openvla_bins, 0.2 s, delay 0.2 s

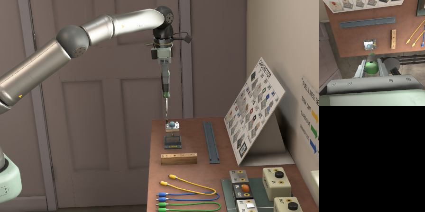R 22 -98 1904, 5 93 35, -1 35 -93, 32. Base. Camera 845, -5 -93 -35

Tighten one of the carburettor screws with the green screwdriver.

128 133 130 128 128 128 60 128 128 128
